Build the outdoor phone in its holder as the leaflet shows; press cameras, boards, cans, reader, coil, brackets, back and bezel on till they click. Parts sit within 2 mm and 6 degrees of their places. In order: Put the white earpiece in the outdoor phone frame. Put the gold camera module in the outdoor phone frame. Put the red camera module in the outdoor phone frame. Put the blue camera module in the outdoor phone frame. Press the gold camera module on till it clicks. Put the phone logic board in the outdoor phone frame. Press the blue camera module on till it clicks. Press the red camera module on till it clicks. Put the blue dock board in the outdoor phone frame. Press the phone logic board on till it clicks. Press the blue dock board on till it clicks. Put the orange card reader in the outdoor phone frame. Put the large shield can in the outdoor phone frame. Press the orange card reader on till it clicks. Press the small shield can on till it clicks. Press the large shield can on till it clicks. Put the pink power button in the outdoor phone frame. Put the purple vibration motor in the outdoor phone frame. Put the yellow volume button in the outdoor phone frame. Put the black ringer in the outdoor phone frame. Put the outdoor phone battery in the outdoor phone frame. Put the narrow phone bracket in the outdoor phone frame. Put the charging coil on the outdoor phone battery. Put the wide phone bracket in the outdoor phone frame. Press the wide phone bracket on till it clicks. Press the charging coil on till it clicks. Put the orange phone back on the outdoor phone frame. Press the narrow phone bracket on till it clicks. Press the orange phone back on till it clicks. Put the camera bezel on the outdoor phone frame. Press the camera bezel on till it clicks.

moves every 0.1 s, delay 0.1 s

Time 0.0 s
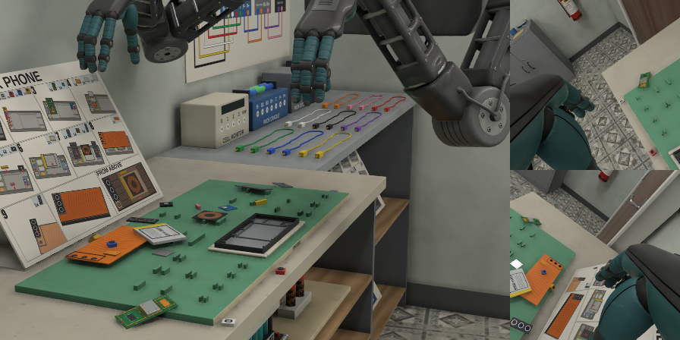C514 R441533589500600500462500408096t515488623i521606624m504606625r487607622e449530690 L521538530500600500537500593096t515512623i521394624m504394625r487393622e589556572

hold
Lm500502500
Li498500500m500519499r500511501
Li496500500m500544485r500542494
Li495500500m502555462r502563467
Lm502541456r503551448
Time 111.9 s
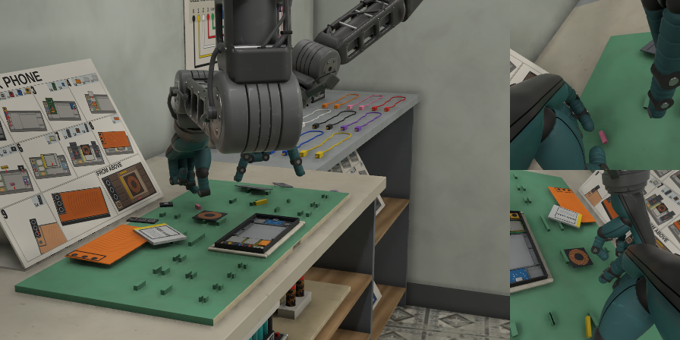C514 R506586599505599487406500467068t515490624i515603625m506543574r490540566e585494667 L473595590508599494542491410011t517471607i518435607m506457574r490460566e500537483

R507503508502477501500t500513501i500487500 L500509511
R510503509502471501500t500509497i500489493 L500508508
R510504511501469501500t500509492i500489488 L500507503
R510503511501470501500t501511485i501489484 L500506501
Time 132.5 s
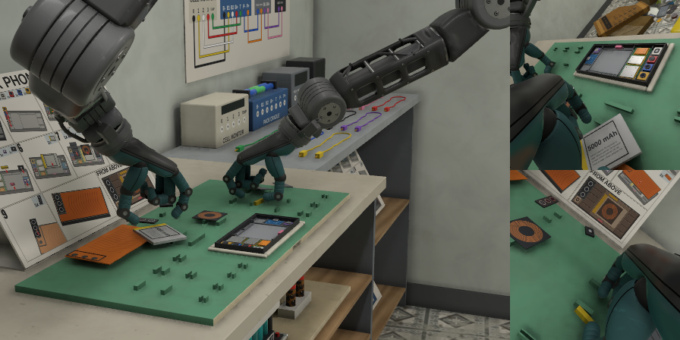C514 R498600604491600497403491521019t517523606i517571608m506544574r490540566e606510614 L459592550499600498417498445037t515489614i515417615m507457574r490460566e453515457

R501490500500495500500
R501487501500489500500 L500500500
R501490501500477499500e489491562
R501495500500465498500e475489581
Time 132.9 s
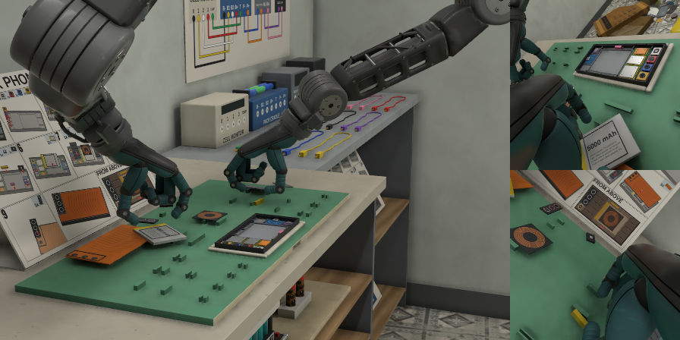C514 R499596604491600496401492511019t517523606i517571608m506544574r490540566e605507628 L459592550499600498417498445037t515489614i515417615m507457574r490460566e453515457

R502498501500458497500e460486590
R503499502501456497500e448483586
R503499502501457497500e444482572
R503500503501459497500e448484552
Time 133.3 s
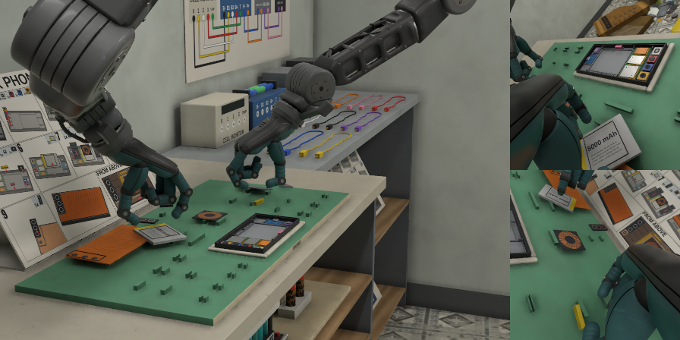C514 R500595604498600495412496453019t517523606i517571608m506544574r490540566e586501661 L459592550499600498417498445037t515489614i515417615m507457574r490460566e453515457

R503500502501463497500e460491532
R503499501501469498500
R503499499500477498500
R501499499500485499500
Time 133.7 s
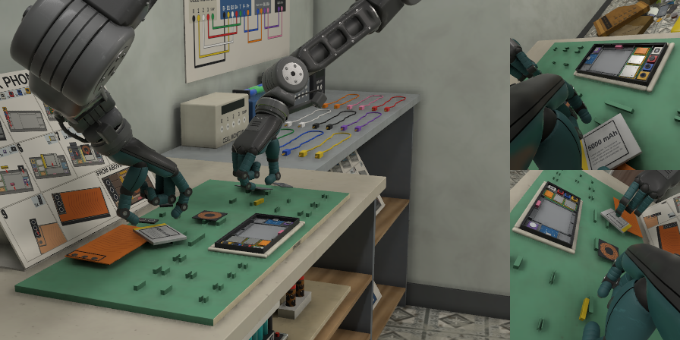C514 R502595605504600498444500417019t517523606i517571608m506544574r490540566e573498671 L459592550499600498417498445037t515489614i515417615m507457574r490460566e453515457

R500500499500492499500
hold
hold
hold
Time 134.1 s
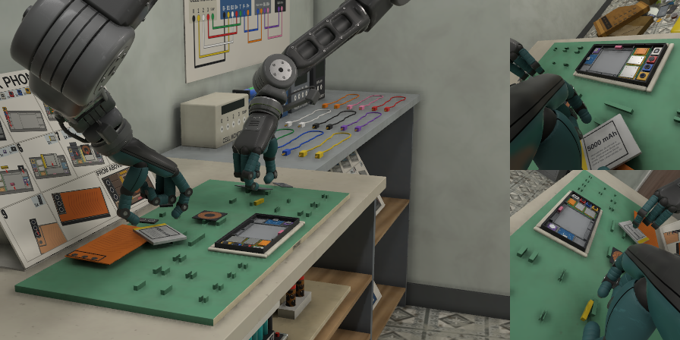C514 R502594605505600499453501412019t517523606i517571608m506544574r490540566e571499671 L459592550499600498417498445037t515489614i515417615m507457574r490460566e453515457

R499506494500502500500
R498510489500504500500
R498510488500504500500
R497507493500503500500
